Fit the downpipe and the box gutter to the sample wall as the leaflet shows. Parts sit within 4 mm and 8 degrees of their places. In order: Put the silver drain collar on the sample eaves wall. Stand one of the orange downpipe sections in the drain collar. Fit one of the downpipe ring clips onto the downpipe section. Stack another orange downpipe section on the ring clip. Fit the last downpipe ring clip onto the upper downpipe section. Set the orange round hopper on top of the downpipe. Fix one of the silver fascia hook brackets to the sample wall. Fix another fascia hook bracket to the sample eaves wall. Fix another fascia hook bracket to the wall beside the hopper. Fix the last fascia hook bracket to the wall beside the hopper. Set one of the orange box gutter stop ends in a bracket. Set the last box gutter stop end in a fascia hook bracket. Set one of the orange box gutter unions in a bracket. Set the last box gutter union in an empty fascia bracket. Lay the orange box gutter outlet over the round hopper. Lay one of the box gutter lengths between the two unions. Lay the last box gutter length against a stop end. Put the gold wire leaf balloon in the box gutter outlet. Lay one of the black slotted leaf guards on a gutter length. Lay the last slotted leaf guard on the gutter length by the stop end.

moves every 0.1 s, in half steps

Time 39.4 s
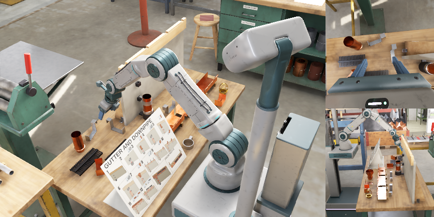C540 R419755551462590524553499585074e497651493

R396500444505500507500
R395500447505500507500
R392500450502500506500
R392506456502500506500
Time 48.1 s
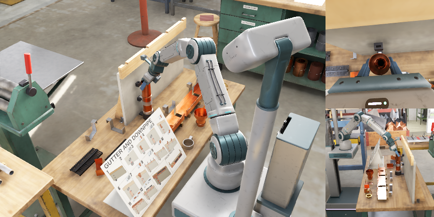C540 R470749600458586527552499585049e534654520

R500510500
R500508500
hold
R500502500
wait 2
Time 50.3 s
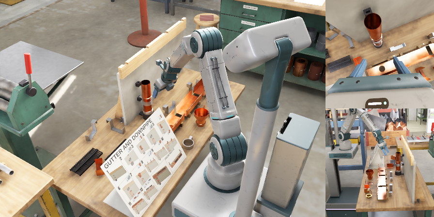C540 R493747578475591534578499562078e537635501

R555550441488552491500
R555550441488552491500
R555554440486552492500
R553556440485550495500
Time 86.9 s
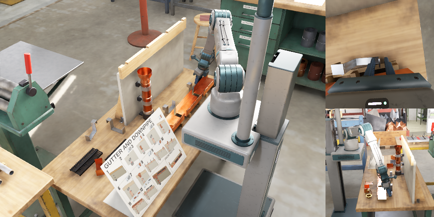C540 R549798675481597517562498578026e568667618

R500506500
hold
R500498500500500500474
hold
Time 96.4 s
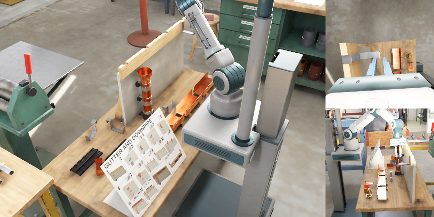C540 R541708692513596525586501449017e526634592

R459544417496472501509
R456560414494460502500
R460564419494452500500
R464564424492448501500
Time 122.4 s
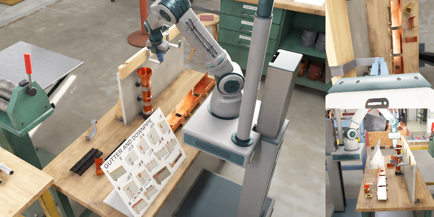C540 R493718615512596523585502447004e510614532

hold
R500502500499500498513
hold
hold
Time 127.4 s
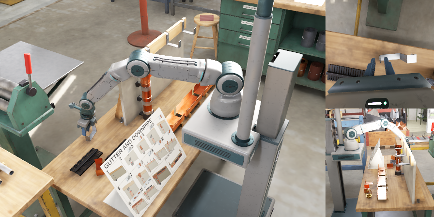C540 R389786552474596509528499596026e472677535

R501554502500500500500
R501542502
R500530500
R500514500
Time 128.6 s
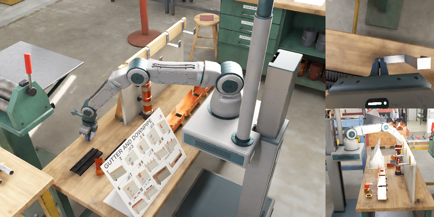C540 R389798552474596509528499596004e471685536

R500478500
R500464500
R500458500
R500462500
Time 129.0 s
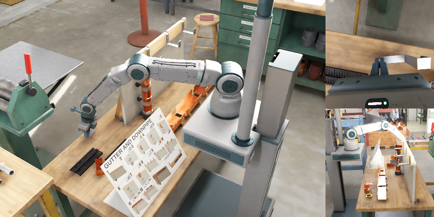C540 R389791552474596509528499596004e472680536

R500470500
R500482500
hold
hold
hold
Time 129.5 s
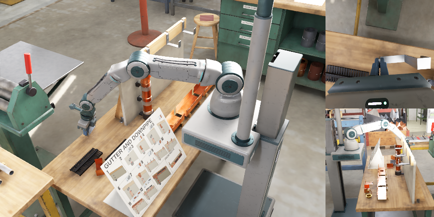C540 R389788552475596509528499596004e472677535

R506480498
R515458494500498500500
R532436488500494500500
R551428483502488499500
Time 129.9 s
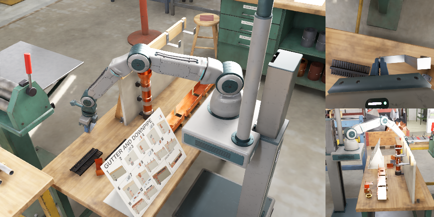C540 R394780550474596508525499597004e474668535

R569422479502482499500
R578420476499474498500
R585422475499468498500
R587424477499462498500
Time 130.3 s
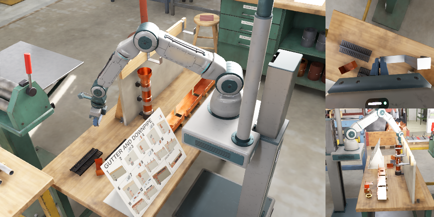C540 R409764546473596503507499600004e482646537

R591428475499460498500
R592428477499460498500
R594430478499460498500
R594430478502460499500
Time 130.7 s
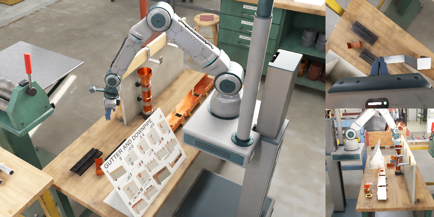C540 R428751541474596496480499598004e496628543

R595432480500460500500
R594432485499460498500
R594432495499460498500
R596430505499460498500
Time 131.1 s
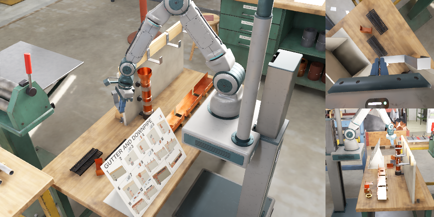C540 R444739538476597490458499591004e513614549

R592428518500460500500e604450528
R588428530500460500500e606456521
R579430546499460498500e600464517
R567432561499460498500
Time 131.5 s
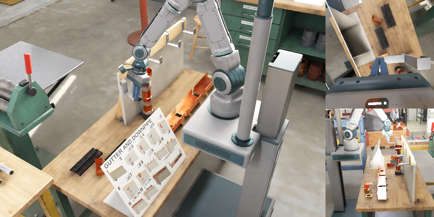C540 R464724545481597484432499574004e534605553

R551430575499462498500
R539428584500466500500
R525426587500472500500
R515430586500478500500
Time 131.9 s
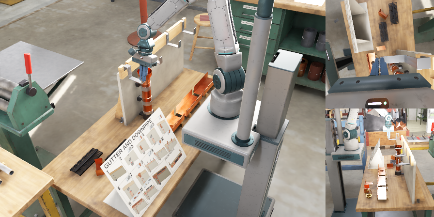C540 R471711559485597480419499558004e548601554

R500452581500486500500
R488480572
R482506549500498500500
R482518528
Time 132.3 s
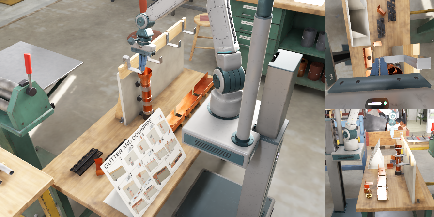C540 R470706573487597479415500553004e548603559

R488514509
hold
hold
hold
hold
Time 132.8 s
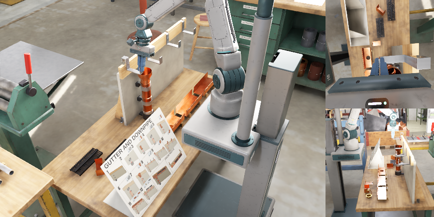C540 R469708574487597479415500553004e547604562

R501500502
R499502503
R498506505503500501500
R496508506
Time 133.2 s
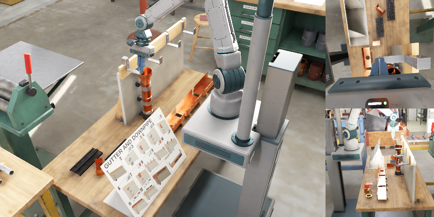C540 R469709575487597480415500553004e546605562

R496508506504500501500
R498508505504500499500
R498506505504500499500
R499506503504500499500
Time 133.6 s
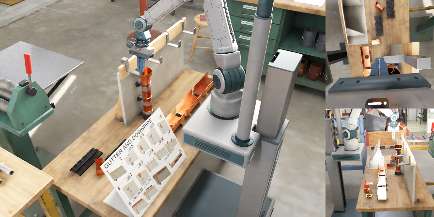C540 R468710576488598482415499553004e545605563

R501508502506500498500
R501510502506500498500
R501510504506500498500
R501508504506500498500
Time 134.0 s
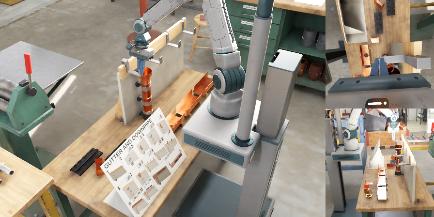C540 R468712576490598486415499553004e544605563

R501508502506500498500
R501510502506500498500
R501510504506500498500
R501508504505500496500
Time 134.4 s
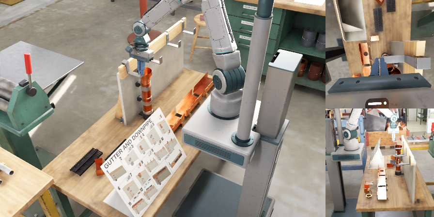C540 R469714577492599489415499553004e542606562

R501506502
R500506500502500499500
R500508500
R499506498
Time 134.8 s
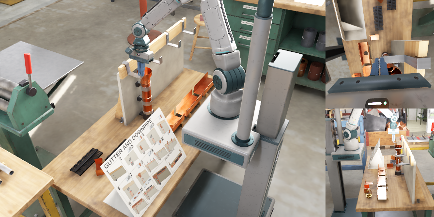C540 R469716577493599490415499553004e541606562

R499504496
R498502494497500503500
R499506496494500507500
R499508496490498508500
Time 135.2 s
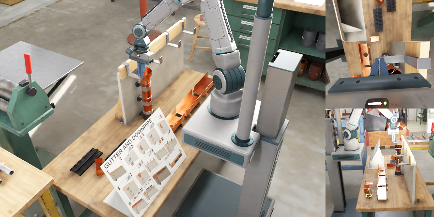C540 R468717576490599487415499553004e541607563

R496508495488498507500
R496508495488500507500
R497508497490500508500
R499504498494500507500
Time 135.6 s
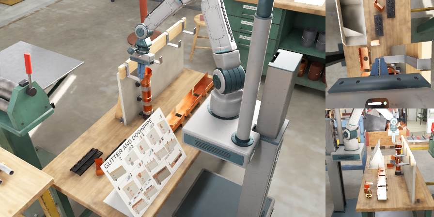C540 R468719575486597480415499553004e543608568

hold
hold
hold
hold
R500500500499500498513
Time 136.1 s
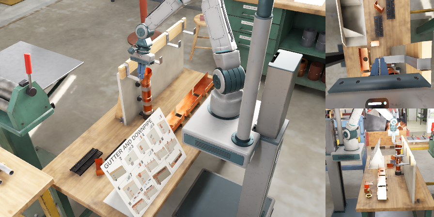C540 R468719575485597479415498553009e543608568

hold
hold
hold
R501498502
R504482505
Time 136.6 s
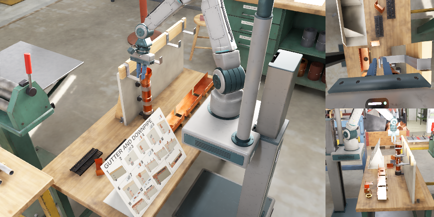C540 R468719575486597479415499553016e543609569

R507462508501500502500
R509440512
R505434509501502502500
R486460480500512500500
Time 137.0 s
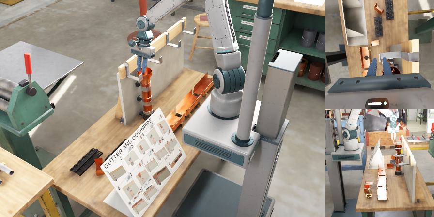C540 R469709577485597480415498553016e548605563

R465498445500522500507
R452532426499536498500
R450550429498546501500
R458554439498552501500
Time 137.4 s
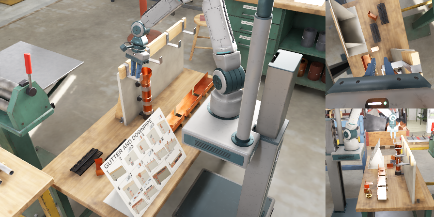C540 R461712565480597483429498571023e542605559

R463552445500554500500
R462548450500556500500
R464548449500556500500
R465548451500554500500
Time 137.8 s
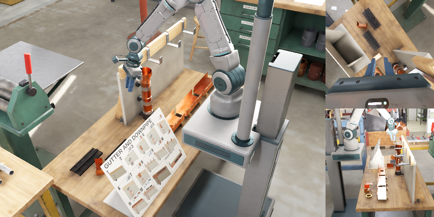C540 R453723555475596491461498592023e531606553

R466548448500554500500
R464548449500554500500
R466548448500554500500
R466548448500554500500
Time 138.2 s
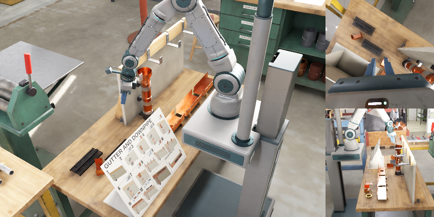C540 R445732545473596500497499600023e518609541

R466548448500556500500
R466548448501556502500
R468548448501554502500
R466548448500554500500
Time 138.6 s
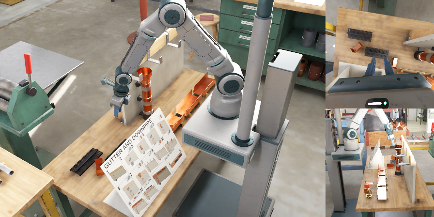C540 R438742534474596510534499594023e507616523

R469548450500554500500
R469550450500554500500
R469548450500554500500
R469548450500556500500
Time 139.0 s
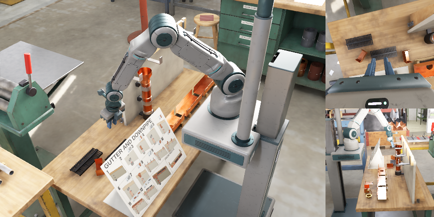C540 R432751524480596518566500575023e498627505

R469550450501556502500
R468554448501554502500
R468558448500552500500
R466568442498548501500
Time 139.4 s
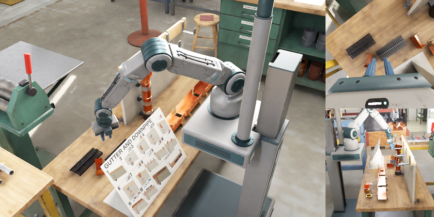C540 R425762513488596524589500545023e492642490

R464578443498544501500
R471582451500530500500
R479576467500516500500
R489560481
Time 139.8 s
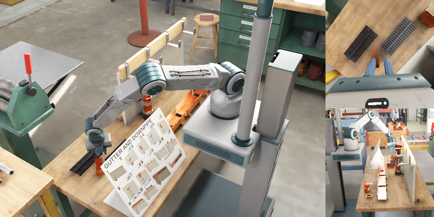C540 R419777503493596526597500524023e486661482

R495540491
R497520499
hold
R501500502
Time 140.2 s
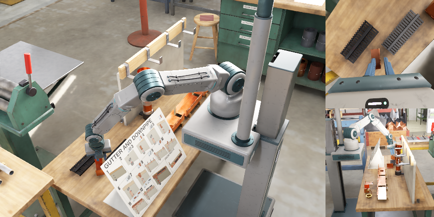C540 R418783502493596526597501524023e485666482

hold
hold
hold
R499510498
R499522498
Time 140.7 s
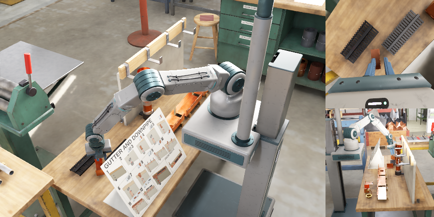C540 R418783502493596525597501524023e485666482

R501536497
R500542500
R500544500
R500538500
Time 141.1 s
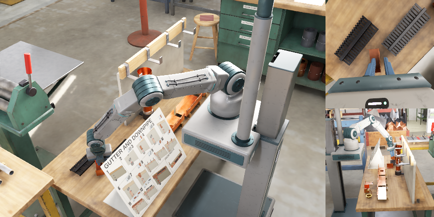C540 R418791502493596526597501524023e483672482

R500528500
R501520502
R500510500
hold
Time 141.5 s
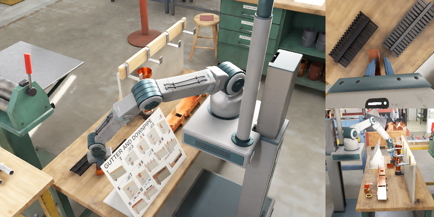C540 R418796502493596526597501524023e482676482

hold
R500500500500500500476
hold
hold
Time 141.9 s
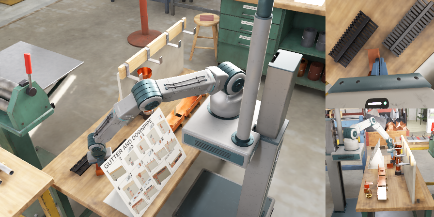C540 R418796502493596526597501524001e482676482

R501500502
R501494502
R501484502
R500472500
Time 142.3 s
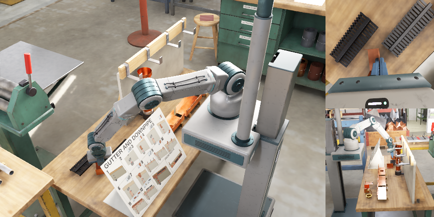C540 R418795502493596526597501524001e482675482

R500462500
R500460500
R500466500
R501478502
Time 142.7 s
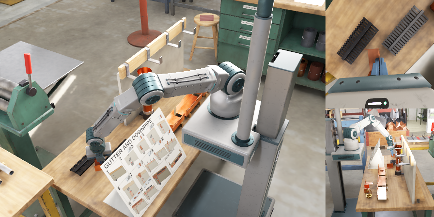C540 R418788502493596525597501524001e484669482

hold
R500496500
hold
hold
hold
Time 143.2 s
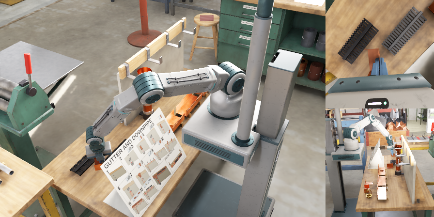C540 R418786502493596526597501524001e484668482

R504474505
R509446512
R517414528501496502500
R525398544500492500500
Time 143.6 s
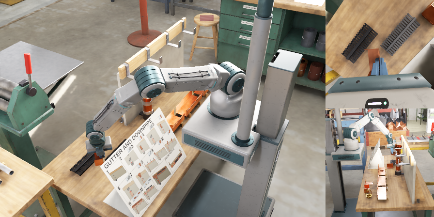C540 R420777504492596526597501525001e486660483

R532386559500488500500
R537380567500484500500
R542382574502480499500
R543384576502478499500
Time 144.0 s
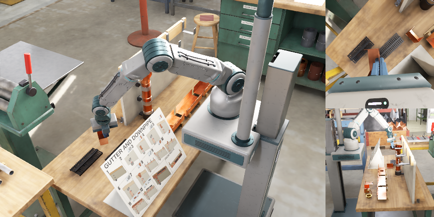C540 R427754517489596525594501535001e495637491

R546388579502476499500
R550390584500476500500
R551394586500476500500
R552398590500476500500
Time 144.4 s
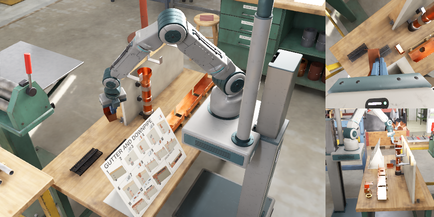C540 R437733534485596523587502550001e509617504

R553402591502476499500
R556406595502476499500
R560412599502476499500
R563420603500476500500
